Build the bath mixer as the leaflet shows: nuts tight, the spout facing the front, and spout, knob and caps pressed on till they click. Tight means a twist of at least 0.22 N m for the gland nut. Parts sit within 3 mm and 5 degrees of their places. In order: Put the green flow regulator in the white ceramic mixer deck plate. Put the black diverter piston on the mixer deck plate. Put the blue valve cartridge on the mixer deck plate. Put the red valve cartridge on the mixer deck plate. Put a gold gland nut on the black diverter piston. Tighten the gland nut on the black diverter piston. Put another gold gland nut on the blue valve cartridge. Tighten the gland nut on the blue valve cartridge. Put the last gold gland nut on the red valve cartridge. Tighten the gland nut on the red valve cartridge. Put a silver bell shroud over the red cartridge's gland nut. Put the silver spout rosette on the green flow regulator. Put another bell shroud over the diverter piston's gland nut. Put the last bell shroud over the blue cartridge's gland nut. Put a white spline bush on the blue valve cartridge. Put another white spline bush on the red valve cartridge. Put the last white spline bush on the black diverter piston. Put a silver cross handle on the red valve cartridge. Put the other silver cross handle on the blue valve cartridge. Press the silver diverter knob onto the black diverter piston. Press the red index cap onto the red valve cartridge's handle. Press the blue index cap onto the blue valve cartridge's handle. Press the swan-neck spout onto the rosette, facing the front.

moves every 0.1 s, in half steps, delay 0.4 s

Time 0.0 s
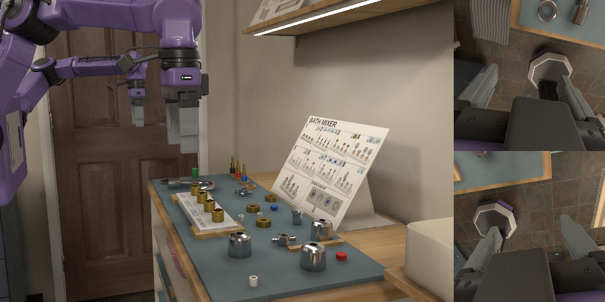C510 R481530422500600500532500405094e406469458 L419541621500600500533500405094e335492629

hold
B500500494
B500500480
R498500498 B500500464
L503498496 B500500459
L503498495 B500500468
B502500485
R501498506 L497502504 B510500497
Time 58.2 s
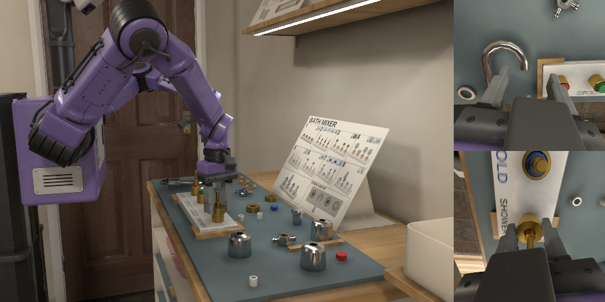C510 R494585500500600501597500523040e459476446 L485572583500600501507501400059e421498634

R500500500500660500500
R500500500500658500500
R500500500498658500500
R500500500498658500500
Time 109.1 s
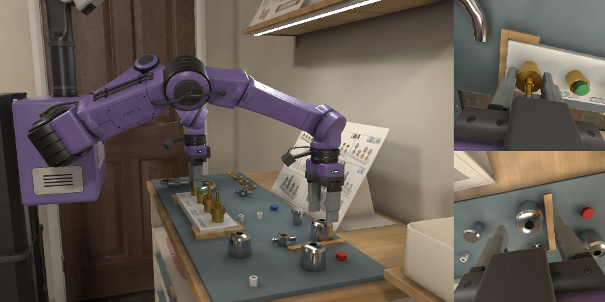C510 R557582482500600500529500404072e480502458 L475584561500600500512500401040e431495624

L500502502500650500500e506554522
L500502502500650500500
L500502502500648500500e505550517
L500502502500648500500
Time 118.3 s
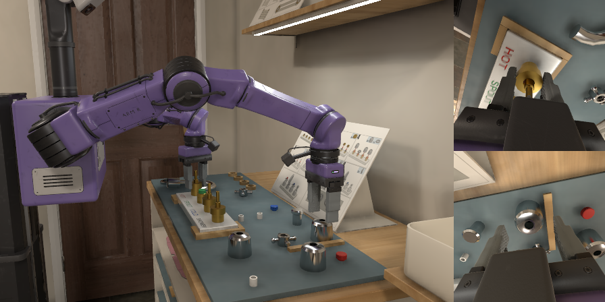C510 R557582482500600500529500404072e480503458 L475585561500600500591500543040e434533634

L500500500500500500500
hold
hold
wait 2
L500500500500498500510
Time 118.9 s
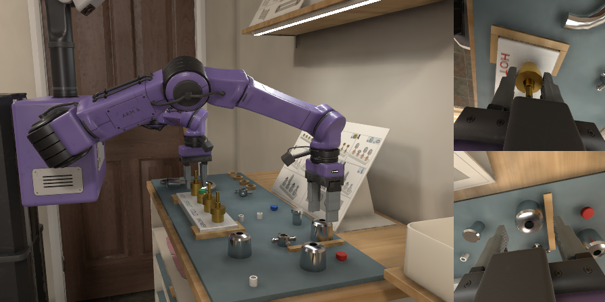C510 R557582482500600500529500404072e480503458 L475585561500600500594500534040e434533634

hold
L500500500
hold
L498500498500488500500
L500500498500464500500
L500500498500430500500
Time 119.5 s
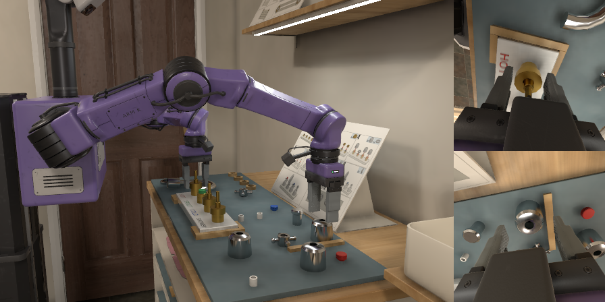C510 R557582482500600500529500404072e480503458 L475585561500600500594500534050e434533634

L500500500500394500500e500476500
L498500500500368500500
L498500500500354500500
L500498500500350500500e498456498
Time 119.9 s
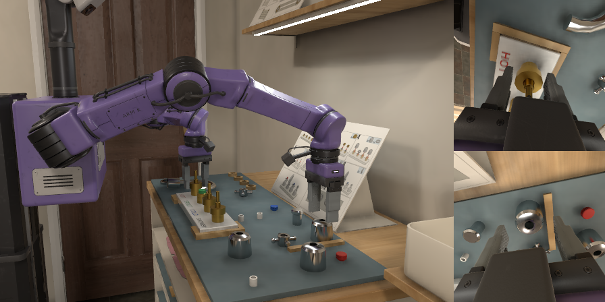C510 R557582482500600500529500404072e480503458 L476585561500600500587500549050e434532634

L500498500500350500500
L500498500500350500500e496462499
L500500500500348500500
L500500500500348500500e497462495
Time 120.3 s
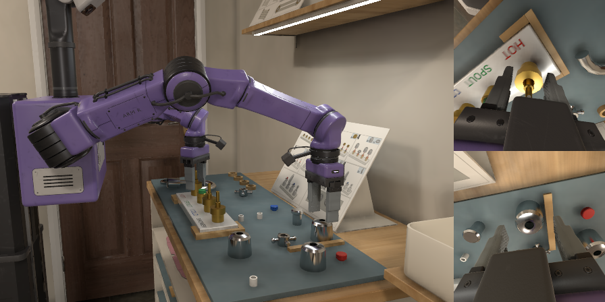C510 R557582482500600500529500404072e480503458 L475585561500600500519500598050e434526634

L500500500502348500500
L500498500502348500500e498458491
L500498500502348500500
L500498500500348500500e496458489
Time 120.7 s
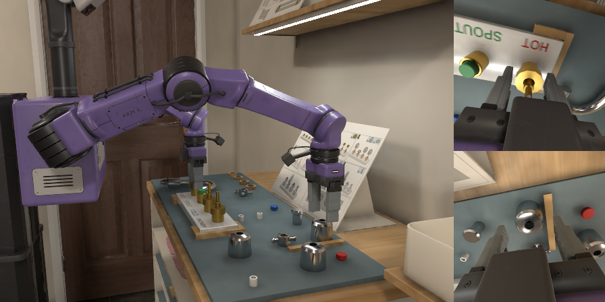C510 R557582482500600500529500404072e480503458 L475585561500600499439500579050e434519633

L500500500500348500500
L500500500500348500500e497456483
L500500500500348500500
L500498500500350500500e496454481
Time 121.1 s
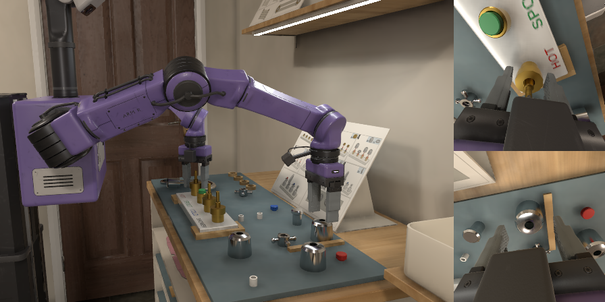C510 R557582482500600500529500404072e480503458 L475585561500600500400500506050e433512631

L500498500500350500500
L500500500500350500500e495452475
L500500502500348500500
L500500502500358500500e492452470
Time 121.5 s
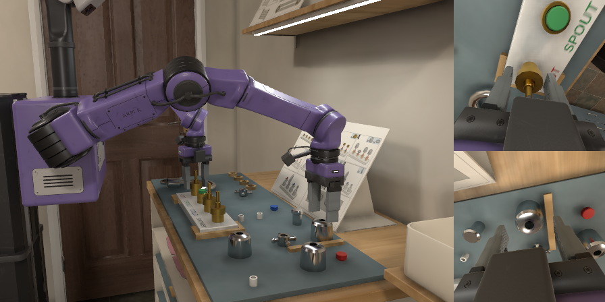C510 R557582482500600500529500404072e480503458 L476585561500600500422500437050e433504628

L500498500500378500500
L500498500500410500500
L500498500500448500500e498484487
L500500500500478500460
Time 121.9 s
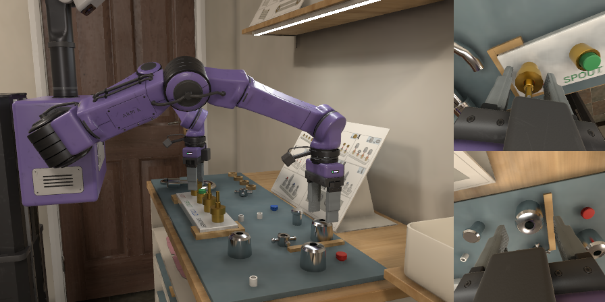C510 R557582482500600500529500404072e480503458 L475585561500600500504500400050e431495624

L500500500500494500460
L500500500500500500490
L500500500500500500490
L500500500500512500490
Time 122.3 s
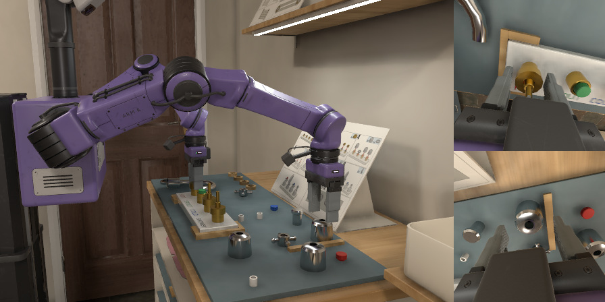C510 R557582482500600500529500404072e480503458 L475585561500600500534500406040e431491621

L500500500500538500500
L500500500500574500500e504530521
L500500500500612500500
L500502500500638500500e508554534
L500502500500654500500
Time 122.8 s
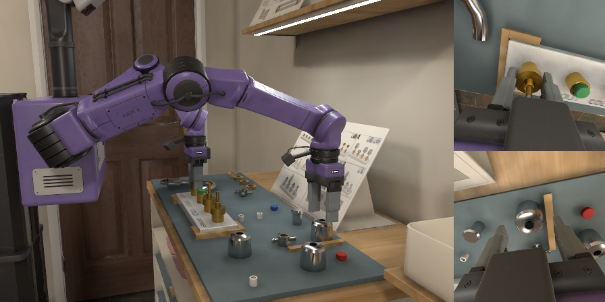C510 R557582482500600500529500404072e480503458 L475585561500600500532500405040e431492621

L500502502500658500500e506558532
L500502502500660500500
L500502502500660500500e505558525
L500502502500658500500
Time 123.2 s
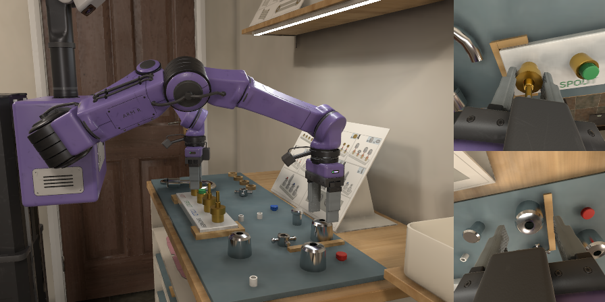C510 R557582482500600500529500404072e480503458 L475585561500600500472500404040e432499626

L500500502500658500500e504554519
L500500502500658500500
L500500502500660500500e503552515
L502500502500660500500
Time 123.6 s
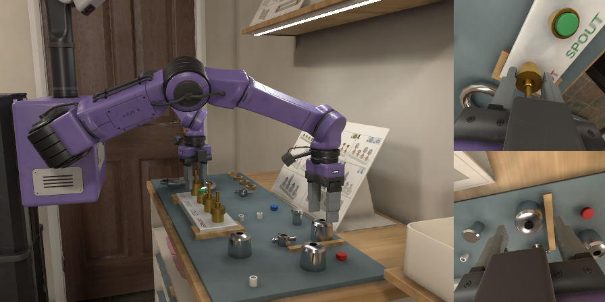C510 R557582481500600500529500404072e480503458 L475585561500600500408500462040e433508630

L502500502500660500500e502550513
L502500502500660500500
L502500502500660500500e503550507
L502500500500660500500
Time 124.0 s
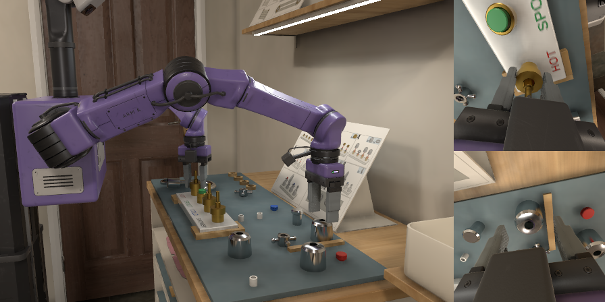C510 R557582482500600500529500404072e480503458 L475585561500600500412500547040e433516633

L502500500500660500500e501546506
L502500500500658500500
L502500500500658500500e502546502
L502500500500660500500
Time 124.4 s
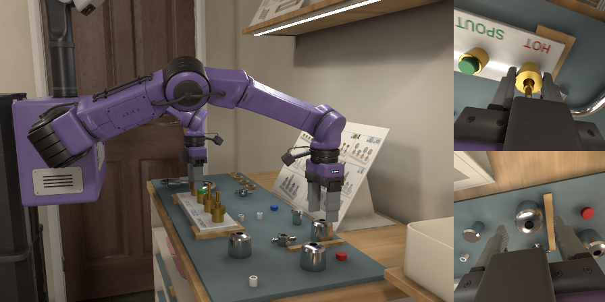C510 R557582482500600500529500404072e480503458 L475585561500600500482500598040e434523634

L502500500500638500500
L502500500500592500500
hold
hold
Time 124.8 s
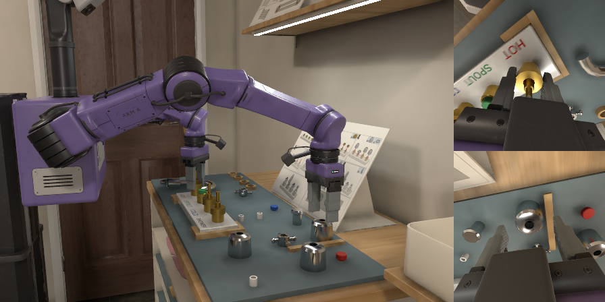C510 R557582482500600500529500404072e480503458 L475585561500600500565500576040e434530634

hold
hold
L500500500500498500510
hold
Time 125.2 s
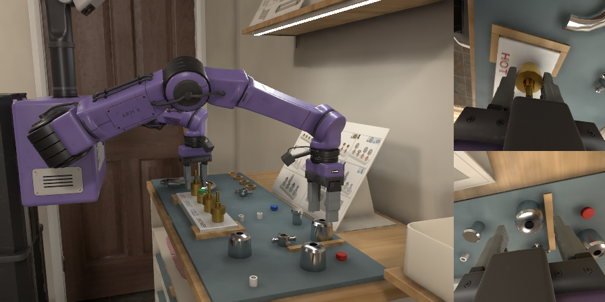C510 R557582482500600500529500404072e480503458 L475585561500600500594500534040e434533634

hold
hold
L500500498500498500500
L500500498500478500500e500500502
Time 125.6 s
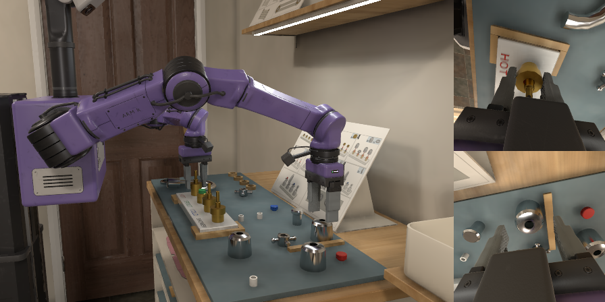C510 R557582482500600500529500404072e480503458 L475585561500600500594500534050e434533634

L500500500500450500500
L500500500500410500500e500484502
L500500500500380500500
L498500500500360500500
